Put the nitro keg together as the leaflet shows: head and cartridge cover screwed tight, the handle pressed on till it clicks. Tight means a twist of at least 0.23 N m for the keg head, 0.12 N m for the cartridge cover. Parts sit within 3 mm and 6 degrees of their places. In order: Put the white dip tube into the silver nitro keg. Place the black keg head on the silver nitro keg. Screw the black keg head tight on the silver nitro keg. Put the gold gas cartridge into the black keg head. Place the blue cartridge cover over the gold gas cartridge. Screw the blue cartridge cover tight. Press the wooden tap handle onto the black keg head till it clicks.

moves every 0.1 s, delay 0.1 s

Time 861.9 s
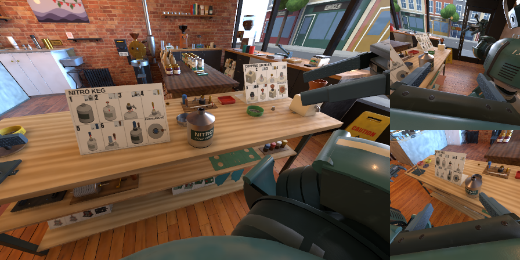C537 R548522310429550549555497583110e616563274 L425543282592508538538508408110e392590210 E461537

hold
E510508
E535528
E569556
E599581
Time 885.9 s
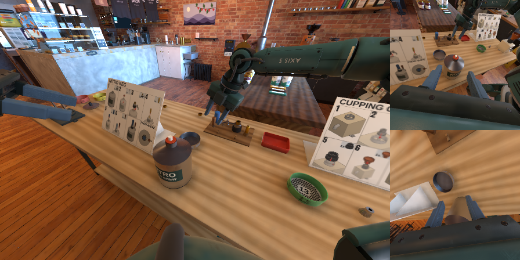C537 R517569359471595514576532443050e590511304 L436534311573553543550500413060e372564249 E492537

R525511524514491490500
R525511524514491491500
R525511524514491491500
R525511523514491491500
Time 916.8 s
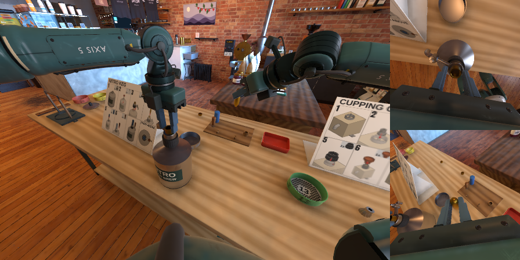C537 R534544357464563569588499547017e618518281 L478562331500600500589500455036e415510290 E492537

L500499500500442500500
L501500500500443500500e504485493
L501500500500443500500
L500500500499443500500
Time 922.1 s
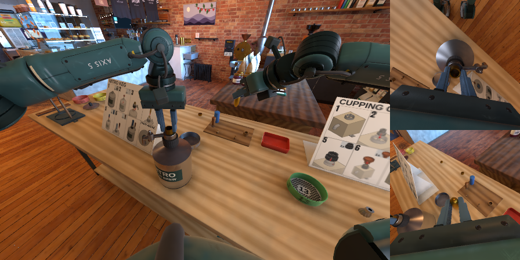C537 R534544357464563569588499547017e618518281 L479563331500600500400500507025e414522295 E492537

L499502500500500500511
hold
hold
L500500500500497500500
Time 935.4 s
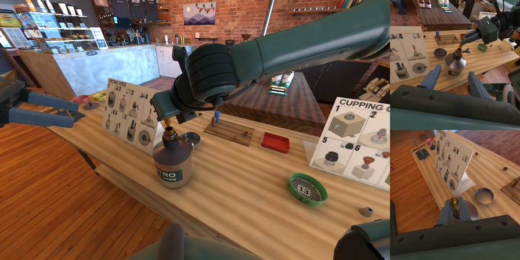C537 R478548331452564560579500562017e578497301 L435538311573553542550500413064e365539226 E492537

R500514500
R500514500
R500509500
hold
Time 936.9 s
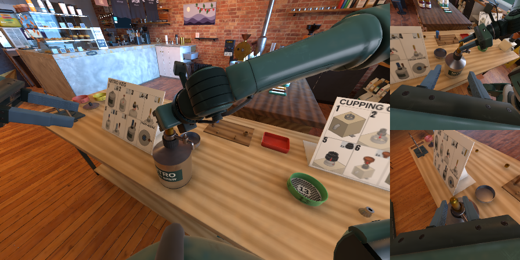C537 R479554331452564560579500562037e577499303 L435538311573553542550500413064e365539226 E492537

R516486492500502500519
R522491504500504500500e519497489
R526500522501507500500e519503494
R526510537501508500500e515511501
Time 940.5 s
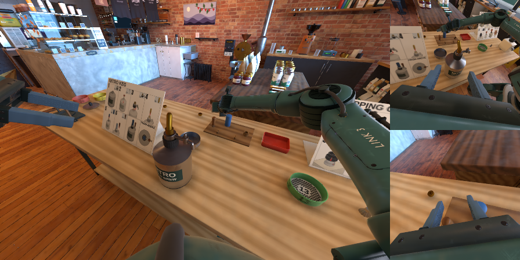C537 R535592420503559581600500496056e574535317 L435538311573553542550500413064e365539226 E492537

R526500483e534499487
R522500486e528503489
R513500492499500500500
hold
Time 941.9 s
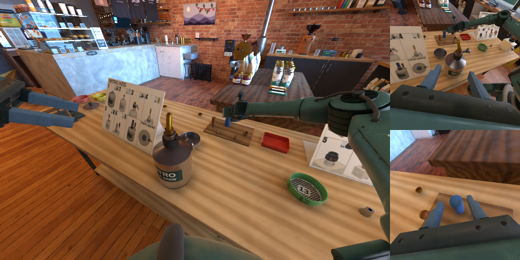C537 R547597415502559581600501497056e587537313 L435538311573553542550500413064e365539226 E492537

R500511506
R500508503
hold
hold
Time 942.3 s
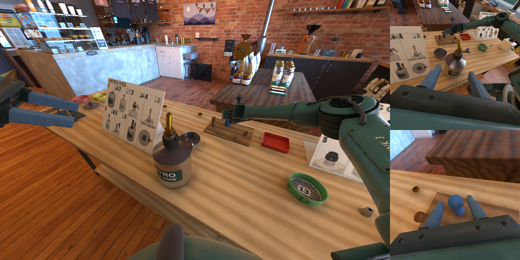C537 R547601417502559581600501497056e584540314 L435538311573553542550500413064e365539226 E492537

R500500500500500500466
hold
hold
hold
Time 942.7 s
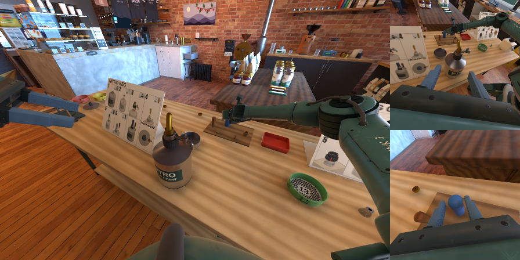C537 R547601417502559581600501497040e584540314 L435538311573553542550500413064e365539226 E492537

hold
hold
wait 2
R500489500
R500477501
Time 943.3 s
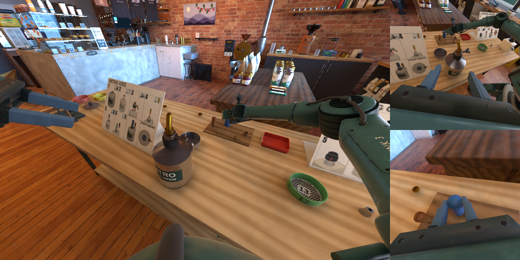C537 R547601417502559581600501497032e584540314 L435538311573553542550500413064e365539226 E492537

R500464501500497500500e506479496
R498459499500493500500e509474493
R492452492500490500500
R484451483500489500500
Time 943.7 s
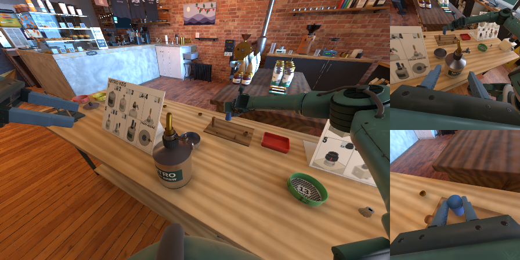C537 R547588417498558581600500502032e587532312 L435538311573553542550500413064e365539226 E492537

R476455473500488500500
R471461467500487500500
R469466464500488500500e513479485
R468467463500488500500e510479486
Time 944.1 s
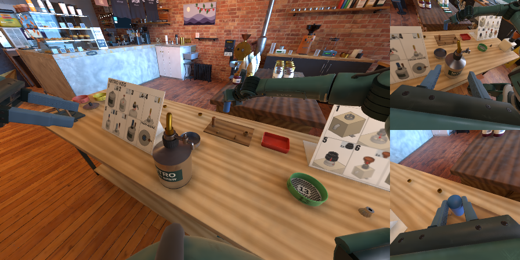C537 R538569406485558580598500519032e594523307 L435538311573553542550500413064e365539226 E492537

R468467462500488500500e509481486
R468467461499488500500
R468467461499488500500
R467467462500488501500
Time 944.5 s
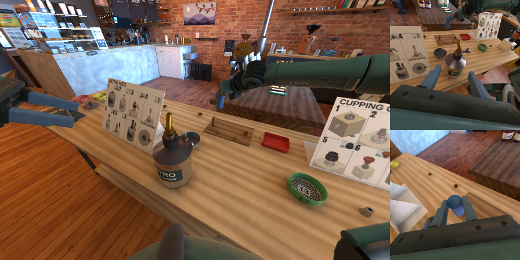C537 R526556390472558576594500535032e598515301 L435538311573553542550500413064e365539226 E492537

R468468462500489501500
R468467461500488500500e499483491
R467467460500488500500
R467468460500488500500
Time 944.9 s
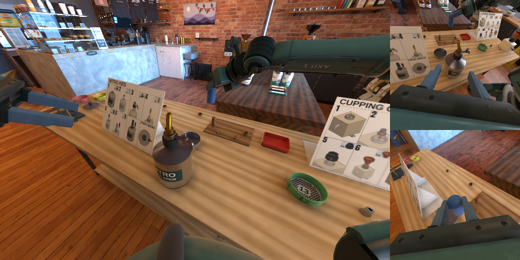C537 R513542374459558570586500550032e599509297 L435538311573553542550500413064e365539226 E492537

R466472459500488500500
R466475458500487500500
R464481455499487501500e491486496
R463486454499488501500
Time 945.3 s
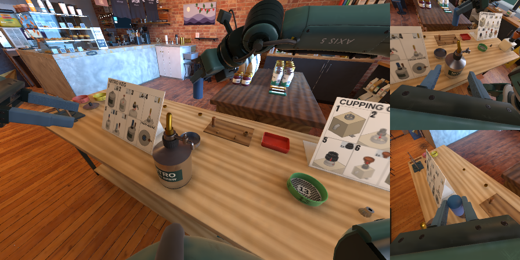C537 R499530356448558562576500565032e597503294 L435538311573553542550500413064e365539226 E492537

R463493453500488500500
R464498455500489500500
R471506464500491500500
R480511475500494500500
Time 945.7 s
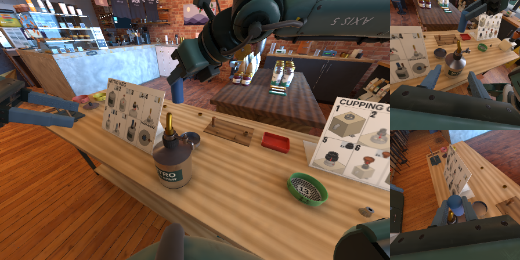C537 R484527337438559552564500576032e592498294 L435538311573553542550500413064e365539226 E492537

R490509487500496501500
hold
hold
hold
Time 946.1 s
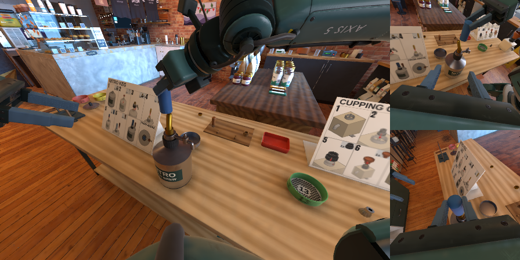C537 R479530330435558548560500580032e589497295 L435538311573553542550500413064e365539226 E492537

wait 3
R499504501499500499500
R499509501e496498501
R499517500
R500521500
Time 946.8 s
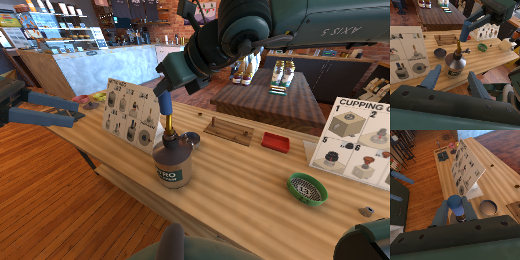C537 R479532330435559548560500580032e589497296 L435538311573553542550500413064e365539226 E492537

R500524500500500499500
R500529500
R500534502
R500533504
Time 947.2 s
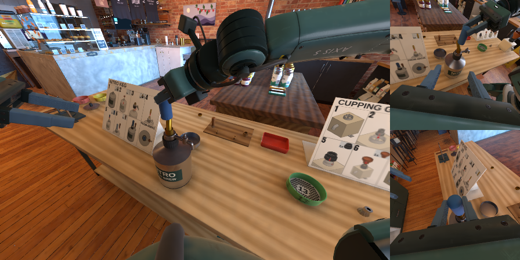C537 R478536330434556550559498581034e589499298 L435538312573553543550501413064e364539227 E492537

R500528504
hold
hold
hold
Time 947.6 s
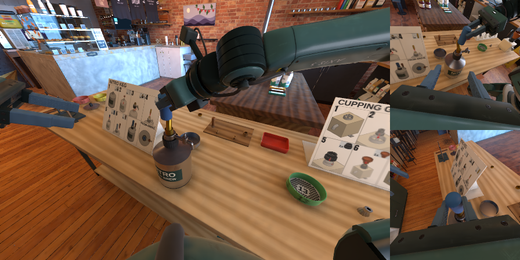C537 R479539330433555551559497581032e589500298 L435538311573553543550500413064e364539227 E492537

hold
R499524507491501495500e492500504
R499525508488501494500e491500505
R499527507489501495500e491502506
R499528505
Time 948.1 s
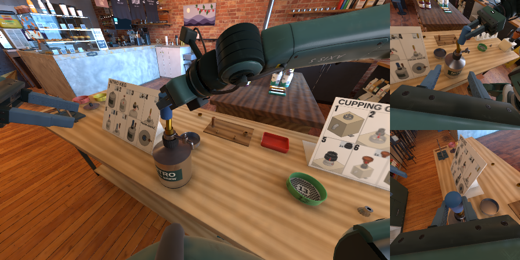C537 R479539331434558548559500581032e589499298 L435538311573553543550500413064e364539227 E492537

R499531504
R498531504
R497530503494500496500
R498533503
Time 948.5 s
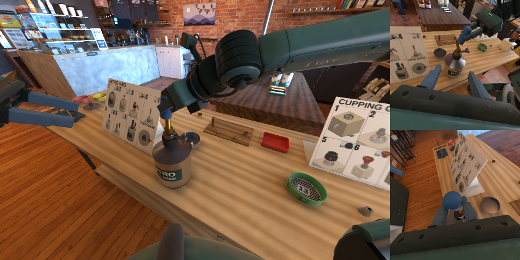C537 R479542331434558548560501580032e589500298 L435537311573553542550500413064e364539227 E492537

R496527502
R497520500
R500519497
R500523497
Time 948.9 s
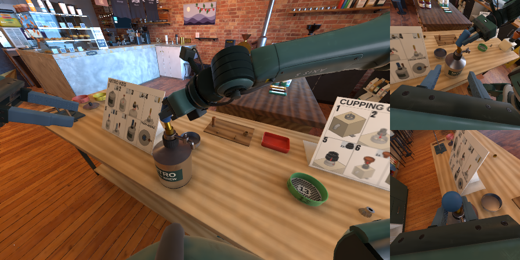C537 R479548332436561546560503580032e588502300 L435538311573553542550500413064e365539226 E492537

hold
R500523498
hold
hold
R500526498
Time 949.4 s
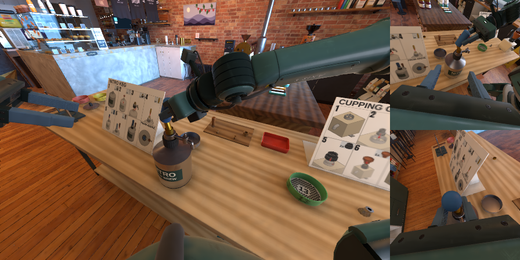C537 R479548332435559547560502580032e588503301 L435538311573553542550500413064e365539226 E492537

R500529497
hold
R501525498
hold
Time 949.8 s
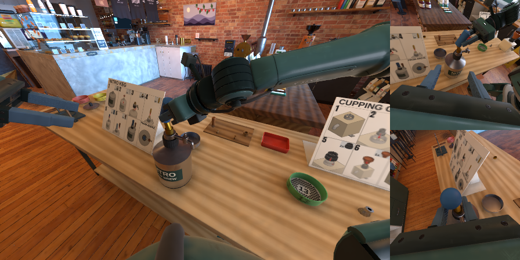C537 R479550331434559547560502580032e588504302 L435538311573553542550500413064e365539226 E492537

hold
R501516499496500496500e495497501
R501511500497500497500
R501505500499500498500
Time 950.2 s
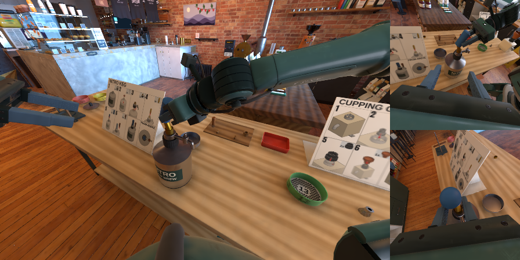C537 R479550331434559547560503580032e588503301 L435538311573553542550500413064e365539226 E492537

R501500500500501500500
R501499500
R500499500500500500500
hold
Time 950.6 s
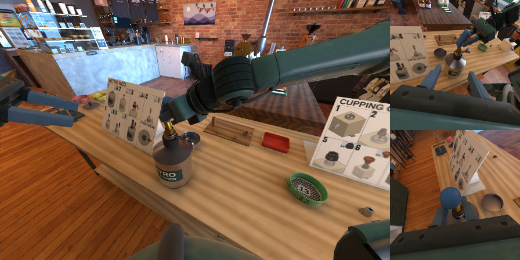C537 R479550331435559547560503580032e588503300 L435537311573553542550500413064e365539226 E492537

hold
hold
R500500500499500498500
R500500500497500496500
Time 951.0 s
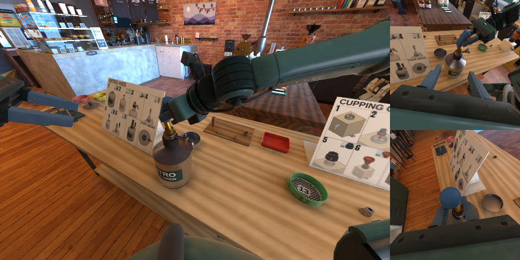C537 R479550331435559547560502580032e588503300 L435538311573553542550500413064e365539226 E492537

R501500500496500493500
R502500499495500492500
R502500498493500490500
R502500498492500489500
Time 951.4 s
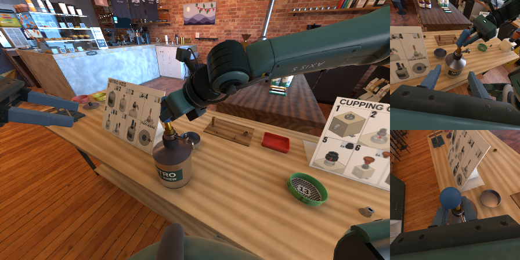C537 R479550331441569543560502580032e586500300 L435538311573553542550500413064e365539226 E492537

R501500498492500488500
R502501498492500489500
R502501498493500491500
R502501498495500492500
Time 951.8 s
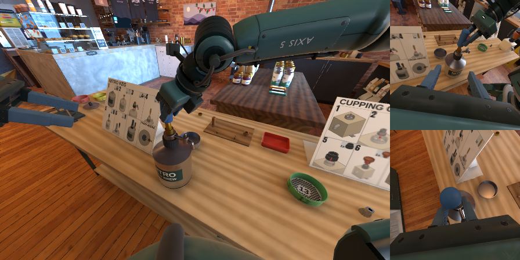C537 R480549330453582534560501580032e580497300 L435538311573553542550500413064e365539226 E492537

R502501498497500494500
R501500498498500497500
hold
hold
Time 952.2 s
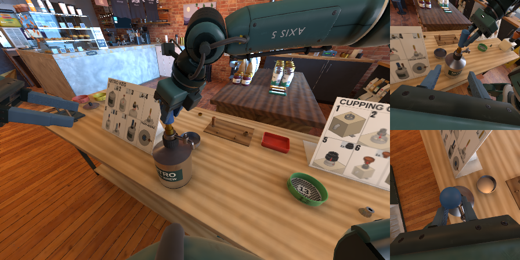C537 R481550329459586531560500580032e577497301 L435538311573553542550500413064e365539226 E492537

R499499501
R498498502e497496498
Re497496498
hold
hold
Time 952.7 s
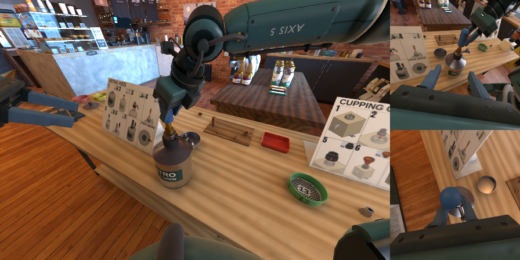C537 R480549329459586531560500580032e576496300 L435538311573553542550500413064e365539226 E492537

hold
hold
R500492500
R500484500
R500480500
